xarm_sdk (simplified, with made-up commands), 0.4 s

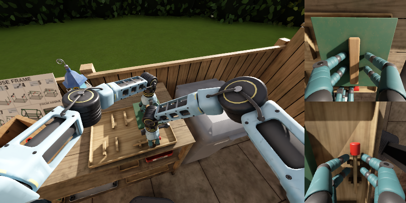R 419 28 35, 0 0 -100, -93 -36 0, 24, tips 18 -21 131, 19 20 131, -19 20 131, -19 -20 131. L 587 56 87, 0 0 -100, 35 -94 0, 40, tips 19 28 131, 19 -28 131, -19 -28 131, -19 28 131. Base. Head 4 47. Camera 135 6 652, 68 5 -73, 7 -100 0
right.set_servo_cartesian([419.0, 28.3, 34.6, 179.8, -0.1, -69.1])
right.set_gripper_position(185)
right.move_thumb(18.4, -20.5, 130.7)
right.move_index(18.6, 20.0, 131.2)
right.move_middle(-18.6, 19.9, 130.9)
right.move_ring(-18.6, -20.0, 131.3)
left.set_servo_cartesian([586.8, 56.3, 87.4, 179.9, 0.0, 20.5])
left.set_gripper_position(304)
left.move_thumb(18.6, 28.1, 131.0)
left.move_index(18.6, -28.1, 131.3)
left.move_middle(-18.6, -28.3, 131.0)
left.move_ring(-18.6, 28.2, 130.9)
base.move(0.0, 0.0, 0.0)
head.move(4.1, 46.9)

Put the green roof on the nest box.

right.set_servo_cartesian([419.1, 28.2, 34.2, 179.9, -0.1, -69.2])
right.set_gripper_position(118)
right.move_thumb(18.4, -16.5, 130.7)
right.move_index(18.6, 15.0, 131.2)
right.move_middle(-18.6, 14.9, 130.9)
right.move_ring(-18.6, -14.0, 131.3)
left.set_servo_cartesian([586.8, 56.6, 87.0, 179.9, -0.1, 20.5])
left.set_gripper_position(126)
left.move_thumb(18.6, 16.1, 131.1)
left.move_index(18.6, -16.1, 131.3)
left.move_middle(-18.6, -16.3, 131.0)
left.move_ring(-18.6, 16.2, 130.9)
